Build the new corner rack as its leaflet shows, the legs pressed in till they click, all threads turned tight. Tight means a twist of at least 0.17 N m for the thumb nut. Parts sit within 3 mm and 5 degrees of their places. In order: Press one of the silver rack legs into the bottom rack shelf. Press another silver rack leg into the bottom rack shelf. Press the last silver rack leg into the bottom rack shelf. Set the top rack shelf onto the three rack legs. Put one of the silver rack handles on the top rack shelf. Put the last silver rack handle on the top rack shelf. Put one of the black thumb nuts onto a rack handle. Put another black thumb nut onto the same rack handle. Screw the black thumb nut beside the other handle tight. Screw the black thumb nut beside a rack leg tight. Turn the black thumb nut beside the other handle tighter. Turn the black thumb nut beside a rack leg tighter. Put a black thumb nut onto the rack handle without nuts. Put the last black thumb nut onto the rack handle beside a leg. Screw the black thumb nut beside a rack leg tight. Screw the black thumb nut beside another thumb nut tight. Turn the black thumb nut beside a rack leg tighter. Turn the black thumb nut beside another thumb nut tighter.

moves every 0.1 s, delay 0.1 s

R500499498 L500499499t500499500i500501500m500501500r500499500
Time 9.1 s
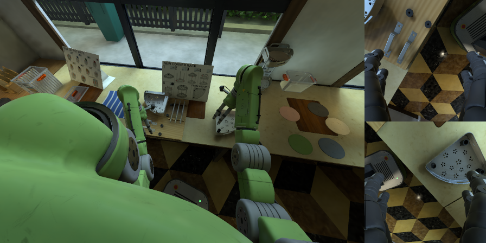C558 R562641353493600506572501569126t518426647i518574647m482574647r482426647e557605277 L445659346502600505536504407126t518574647i518426647m482426647r482574647e461622272

R500499498501496500500t500506500i500494500m500494500r500506500 L500498499t500494500i500506500m500506500r500494500
R499499499502489499500t500512500i500489500m500489500r500511500 L500497498t500488500i500512500m500512500r500488500
R499498499503481498500t500511500i500489500m500489500r500511500 L501497498t500489500i500512500m500512500r500488500
R498497498504474498500t500509499i500489499m500489499r500511499 Lt500491500i500511500m500511500r500489500
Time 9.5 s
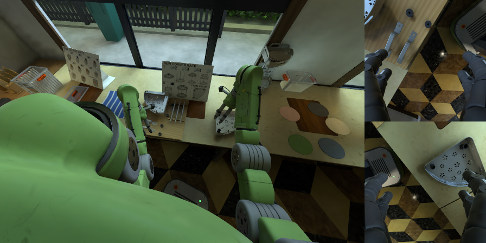C558 R561641353494600507560498580111t518437647i518564647m482564647r482436647e557605276 L445658345502600505536504407110t518563647i518437647m482437647r482563647e461622272

R498497499505470498500t500506500i500489500m500489500r500511500 Lt500494500i500511500m500511500r500489500
R498498499506468497500t500505500i500489500m500489500r500511500 Lt500495500i500511500m500511500r500489500
R497497499506468497500t500506500i500488500m500488500r500512500 Lt500495500i500511500m500511500r500489500
R497498498505468497500t500507500i500489500m500489500r500511500 Lt500493500i500511500m500511500r500489500
